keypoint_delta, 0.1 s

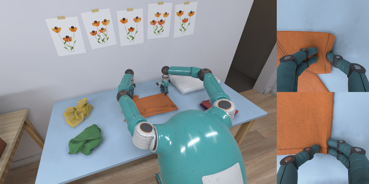R 188 828 1059, -1 100 0, -30 0 95, 19, tips 0 -17 143, 12 19 145, -12 19 145. L -110 826 1039, 0 100 0, 22 0 98, 20, tips 0 18 144, 12 -20 145, -12 -19 146. Base. Camera 843, -4 60 80, 100 6 0

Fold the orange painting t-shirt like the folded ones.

R501503497495499519507499483t500527486i500477491m500477491 L499503498496499480505499520t500474487i500521492m500521492
